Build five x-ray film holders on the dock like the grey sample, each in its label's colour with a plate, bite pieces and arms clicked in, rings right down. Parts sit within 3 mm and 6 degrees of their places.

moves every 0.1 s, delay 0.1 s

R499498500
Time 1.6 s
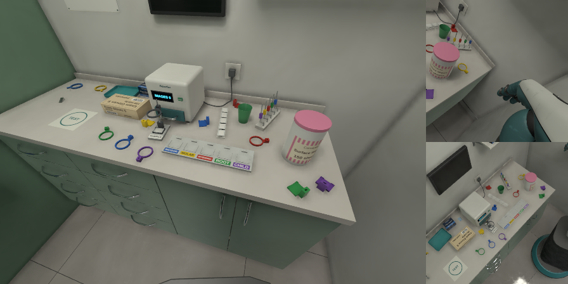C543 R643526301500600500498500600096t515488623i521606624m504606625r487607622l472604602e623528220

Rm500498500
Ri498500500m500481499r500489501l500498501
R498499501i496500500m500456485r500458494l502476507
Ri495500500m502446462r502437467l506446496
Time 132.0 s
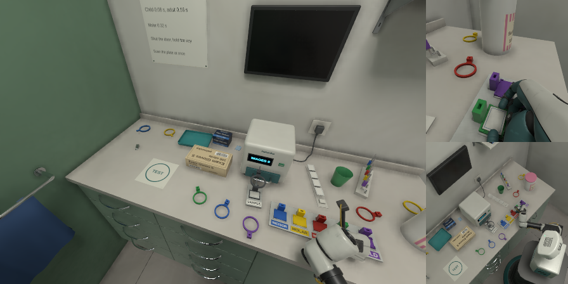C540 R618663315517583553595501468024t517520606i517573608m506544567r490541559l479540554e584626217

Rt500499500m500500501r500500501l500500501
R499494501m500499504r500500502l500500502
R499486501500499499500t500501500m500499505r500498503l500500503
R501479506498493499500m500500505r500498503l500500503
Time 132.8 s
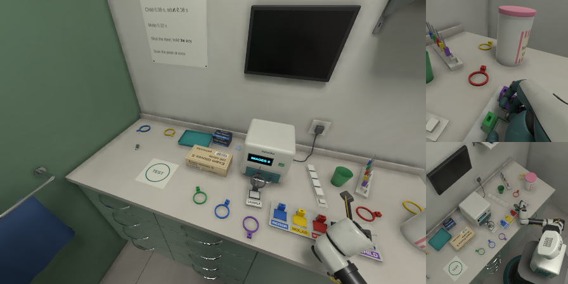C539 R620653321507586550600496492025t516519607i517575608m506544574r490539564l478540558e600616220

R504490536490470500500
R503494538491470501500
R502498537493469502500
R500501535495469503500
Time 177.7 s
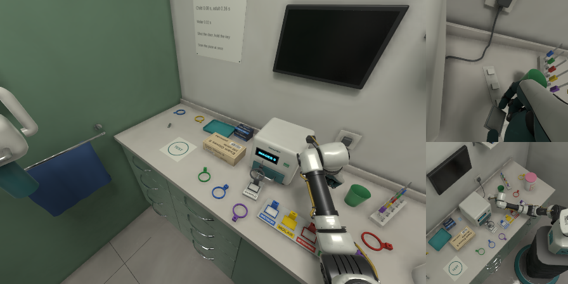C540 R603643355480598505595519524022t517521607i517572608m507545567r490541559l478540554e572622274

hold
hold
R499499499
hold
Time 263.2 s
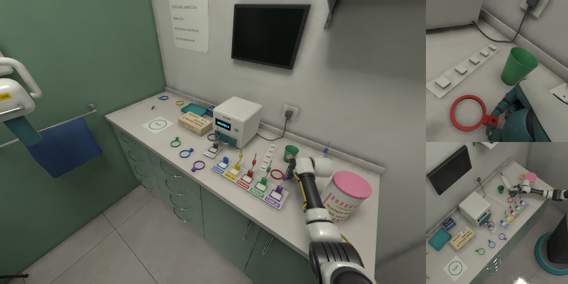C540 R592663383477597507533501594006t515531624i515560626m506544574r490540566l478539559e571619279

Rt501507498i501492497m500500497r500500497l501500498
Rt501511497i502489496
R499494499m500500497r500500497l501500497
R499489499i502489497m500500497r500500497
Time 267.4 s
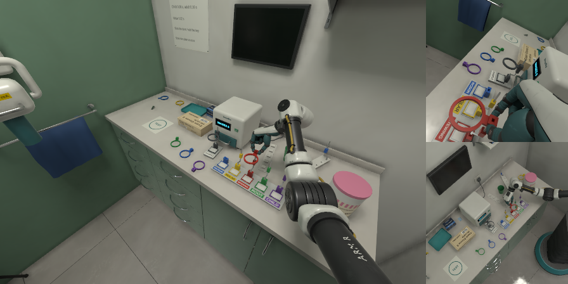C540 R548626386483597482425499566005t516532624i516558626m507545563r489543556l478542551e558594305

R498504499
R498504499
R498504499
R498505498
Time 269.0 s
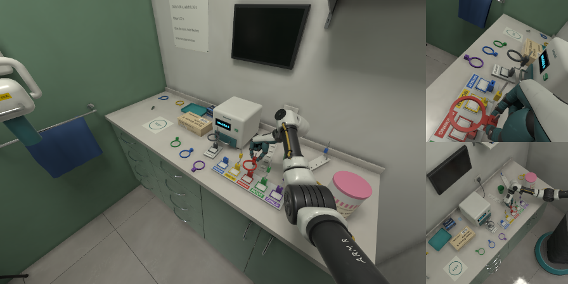C540 R548636386483597482425499566005t516532624i516558625m507545563r489543556l478542551e558596304

hold
Rt502508498i501493497
Rt500503499i500498499
Rt500499500i500501500
Rt500497500i500503500
Rt500496500i499505500
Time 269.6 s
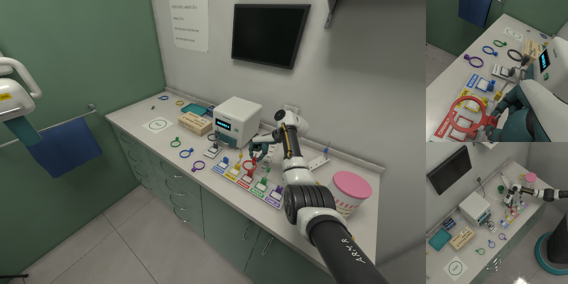C540 R548637386483597482425499566007t515530624i516559625m507545563r489543556l478542551e558596304

Rt500492500i499510500m500499505r500498504l501498503
Rt500494500m500500505r500499503l500499502
Rt500499500m500499504r500498506l501498505
R500496498m500498505r500500504
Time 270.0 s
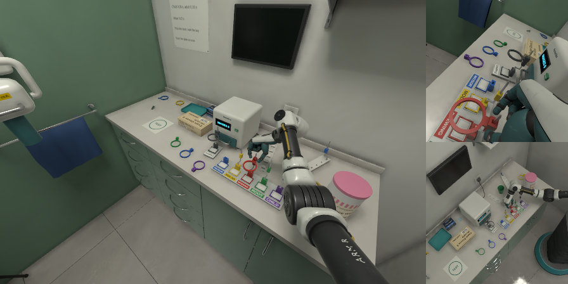C540 R548637386483597482425499566019t515523624i515568625m507545567r490542559l478540553e558596304

R500489498m500499505r500500504
R502482500500501500500m500500505r500500502l500500502
R514482508500508501500r500500502
R530488516501516502500r500500502l500500502
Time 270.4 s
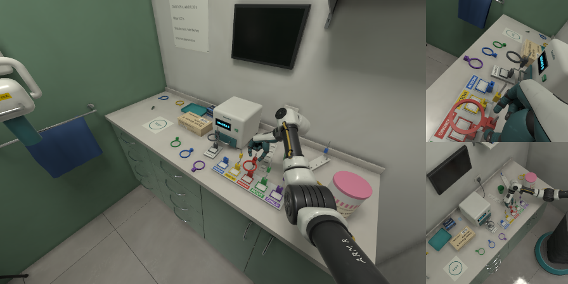C540 R549632387482597482426499567017t515524624i515569625m507543573r490541564l478539558e559594305

R545496516500522504500
R555502511499524504500r500499501
R559504503498523505500
R559502496498521505500r500499501
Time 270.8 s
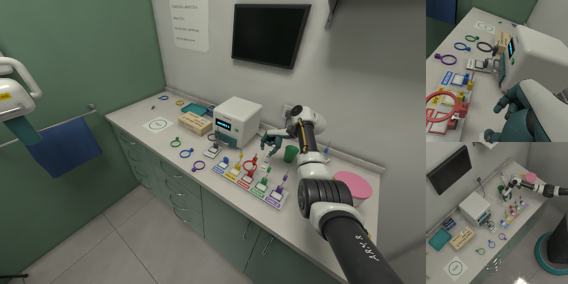C540 R566632393474596487446497584017t515525624i515569625m507544574r490541565l478539559e567590305

R558500490497519505500
R557500486497518504500
R555500483497518504500
R556500480498519504500
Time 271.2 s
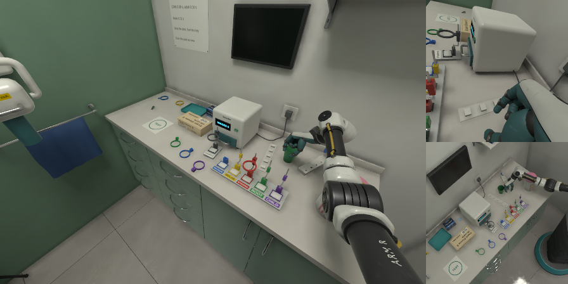C540 R593633390463593493476498597017t515525624i515569625m507544574r490540566l478539559e582589298

R555500478499518504500
R555501476499519504500
R554503474500520503500
R553505473501520502500
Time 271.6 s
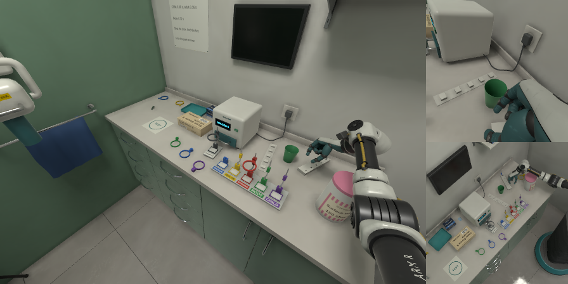C540 R613634383457590500499499600017t515525624i515569625m507544574r490540566l478539559e592591291

R551508471502521502500
R550510470502522503500
R548513468502522503500
R546515466503522503500
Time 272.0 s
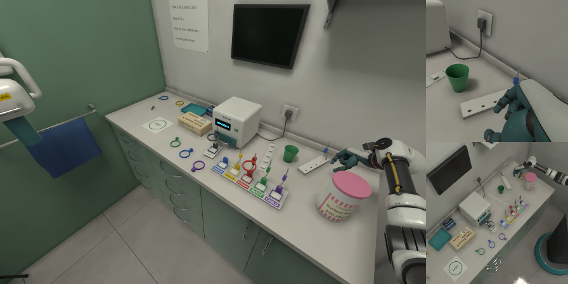C540 R637638371456588517533498594017t515525624i515569625m507544574r490540566l478539559e605596272

R543519463503522503500
R539521462502521504500
R532520466501518505500
R524519472500514504500
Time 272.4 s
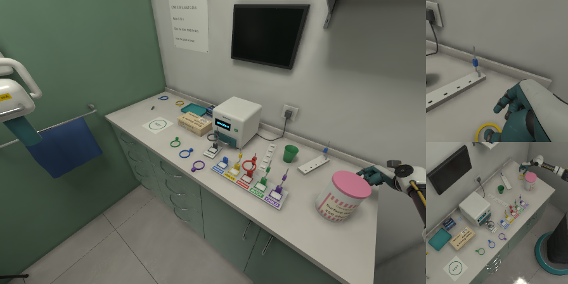C540 R655647357459585533560498580017t515525624i515569625m507544574r490540566l478539559e612596256

R515517481500509502500
R507513489500505501500
R501507495
hold
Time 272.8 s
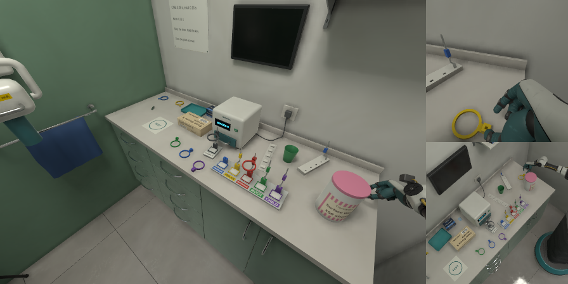C540 R662654351460584538569500573017t515525624i515569625m507544574r490540566l478539559e613597253

hold
hold
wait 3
R497497499
hold
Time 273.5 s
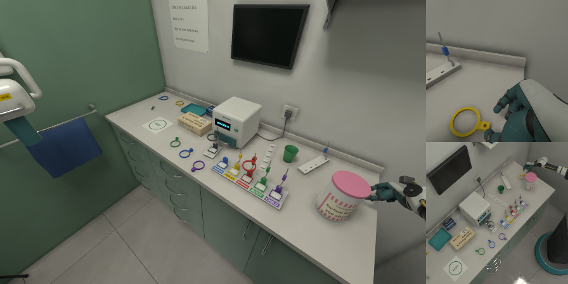C540 R662654350460584538569500573017t515525624i515569625m507544574r490540566l478539559e613597253

hold
hold
R493504504500501500500
R489510508
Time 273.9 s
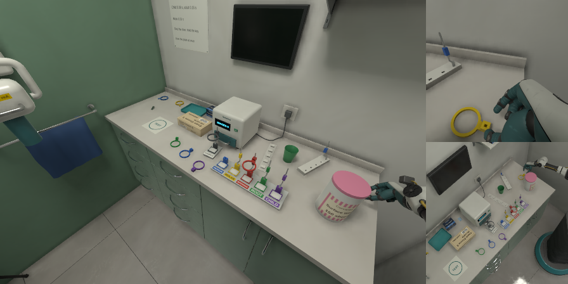C540 R661655351461584538569500572017t515525624i515569625m507544574r490540566l478539559e612598253

R489515507500501500500
R494515503
R497514500
R498509499
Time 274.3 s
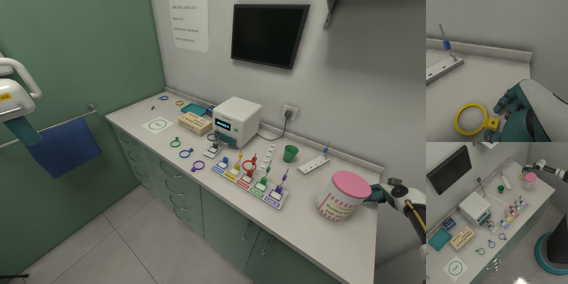C540 R659662353461584538570500572017t515525624i515569625m507544574r490540566l478539559e609601258

R497504499
hold
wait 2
Rt500504500i500496500
hold
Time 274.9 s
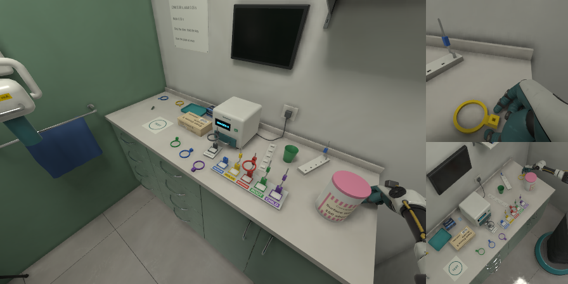C540 R659663353461584538570500572017t515525624i515569625m507544574r490540566l478539559e608602259

Rt500504500i500496500
Rt500504500i500496500
Ri500496500
Rt499503500i500496500
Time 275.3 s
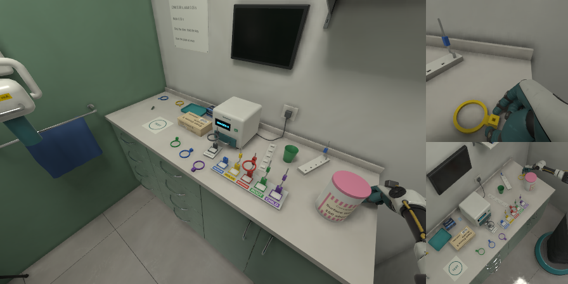C540 R659663353461584538570500572009t516530624i516564625m507544574r490540566l478539559e608602259

Rt499503500i500495500
Rt499504500i500495500
Rt500501500i500499500
Rt500505498i501495498m500500499r500500499
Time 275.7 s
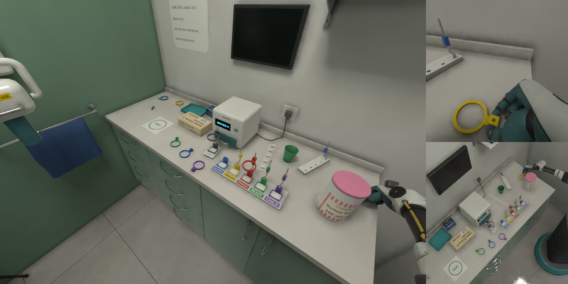C540 R659663353461584538570500572005t515532625i515560626m507544574r490540566l478539559e608602259

Rt501509497i502491496m500500497r500500497l501500497
Rt501511496i502489496
R498496499t501509498i501492498m500500497r500500497
R498492499t500505499i500495499m500500497r500500497l501501498
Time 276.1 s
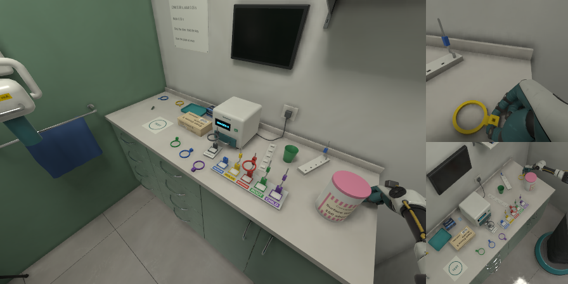C540 R659663353461584538570500572004t515533624i516559625m507544571r490540563l479539557e608602259

R499488499t500504499i500496499m500500497l501501498
R498485499m500500497r500501498l500501498
R498485498r500501498
R498489499
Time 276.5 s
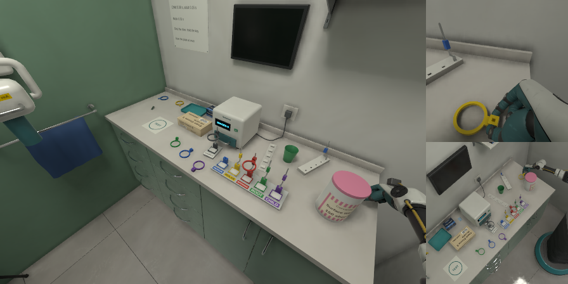C540 R659659353461584538570500572004t515532624i516560625m507544568r490540561l479540554e610601256

R498494499
hold
hold
hold
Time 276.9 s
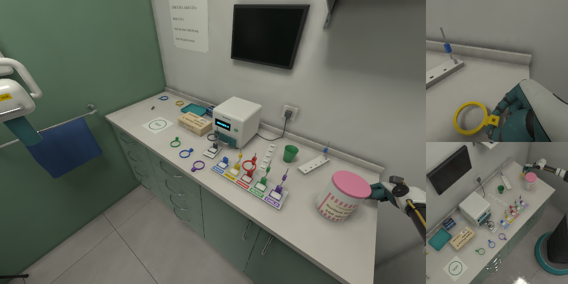C540 R659658353461584538570500572004t515532624i516560625m507544567r490541560l479540554e610600255

R496489501500499500500
R494480504500498499500
R488470510499494499500
R482465516499491499500
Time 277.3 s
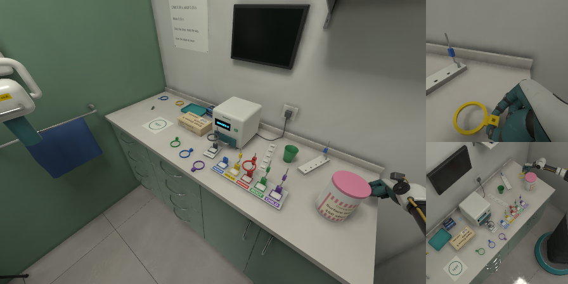C540 R656652355460584536567500574004t515532624i516560625m507544567r490541560l479540554e611599255

R476459521499487499500
R472459522498485499500
R468458522499483499500t501504499r500501500
R466461520499482500500t501505499
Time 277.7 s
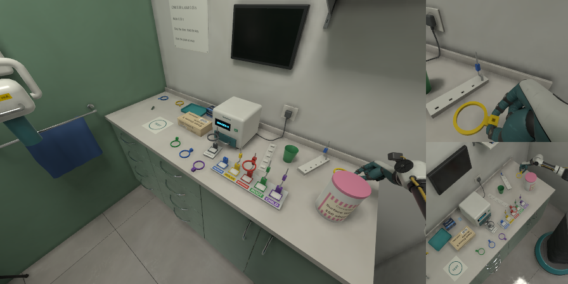C540 R646635364455585526550501586004t515532624i516560625m507544567r490541560l479540554e611595263

R464463516500481500500t501506498i501494498m500500499r500501499
R462466513500481500500t501505499i501495499l500500499
R461470509500481501500
R461475507500482502500i501496499
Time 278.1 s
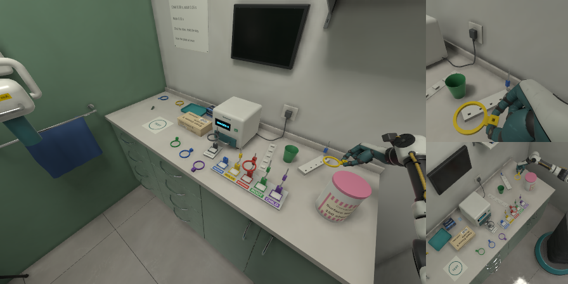C540 R631622370449585512525501597004t516532624i516560626m507544566r490542559l478541553e607592272

R467482504499485502500
R474488501499489502500
R485493499l501500501
R494496498500498501500
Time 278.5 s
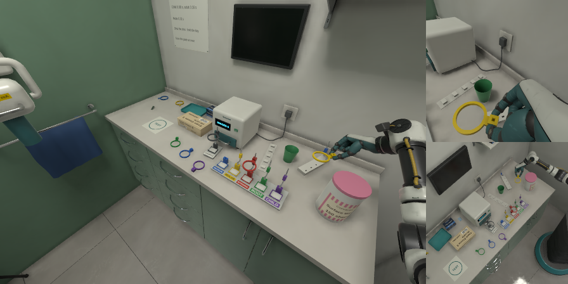C540 R621617371446584503510502600004t516532624i516560626m507544566r490542559l478540553e605591276

R499498498r500500501
hold
hold
hold
hold
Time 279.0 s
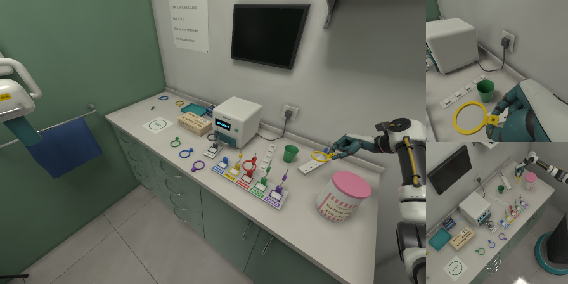C540 R620617371446584503509503600004t516532624i516560626m507544566r490542560l479540554e605591277

R498499498
R499499498
hold
hold
hold
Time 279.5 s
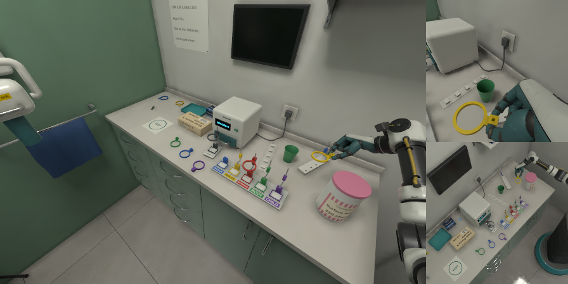C540 R620617371446584503509503600004t516532624i516560626m507544566r490542560l479540554e605591277

B502500502
B509501507
B519503515
B529504522
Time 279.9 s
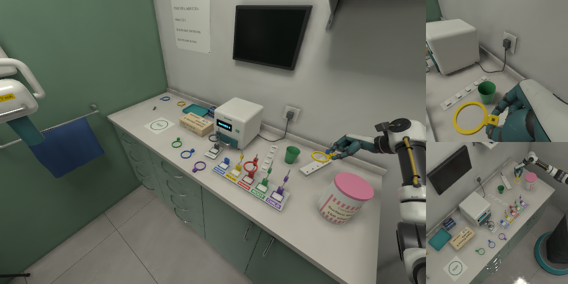C539 R620617372446584503509502600004t516532624i516560626m507544566r490542560l479540554e604591280

B536505527
B540506530
B541507531
B539506530
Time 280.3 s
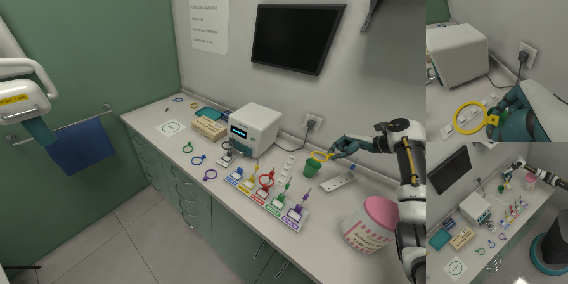C540 R620618371446584503509503600004t516532624i516560626m507544566r490542560l479540554e604591276

B534505527
B527504521
B518503514
B508501507
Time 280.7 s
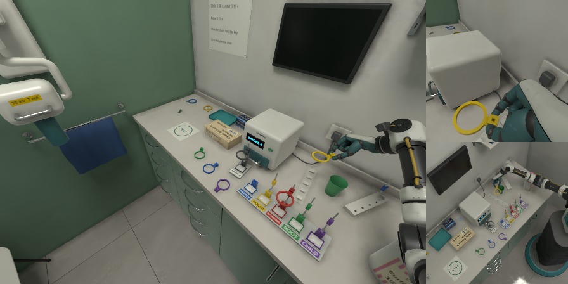C540 R620618370446584502509503600004t516532624i516560626m507544566r490542560l479540554e606591274

hold
hold
hold
hold
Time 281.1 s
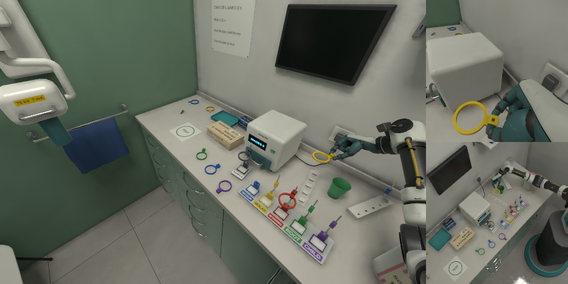C539 R621617371446584503509502600004t516532624i516560626m507544566r490542560l479540554e605591277

hold
hold
hold
hold
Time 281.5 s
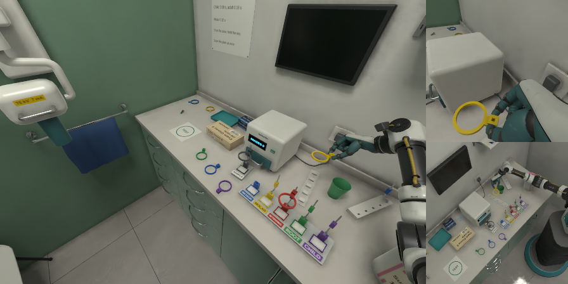C540 R620617371446584503509503600004t516532624i516560626m507544566r490542560l479540554e605591277

hold
hold
R491498498500497500500
R482498497500494501500
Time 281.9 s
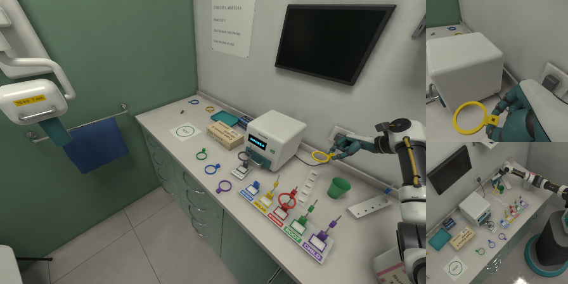C540 R619617371446584502508503600004t516532624i516560626m507544566r490542560l479540554e605591277

R473498495500490501500
R467497493500487501500
R460497490500484501500
R455497489500483501500t502505499i500495498m500500501
